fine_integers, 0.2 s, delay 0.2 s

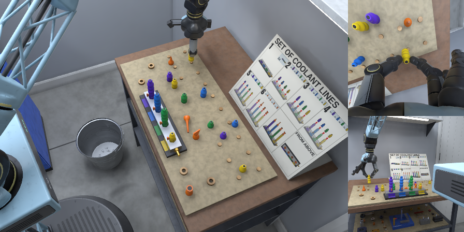R 855 273 108, 4 6 -100, 55 83 7, 16, tips 0 -21 176, 30 115 164, 0 19 178, -30 115 164. Base. Camera 298 -450 957, 30 47 -83, 84 -54 0
85501,27278,10846,9070,29866,997,1619,0,-2074,17624,3035,11539,16430,0,1876,17840,-3034,11529,16416,0,0,0

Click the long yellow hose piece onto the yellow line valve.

79315,20915,15656,9833,29707,962,77,0,-1531,17464,3034,11562,16414,0,1026,17570,-3034,11629,16316,0,3,0
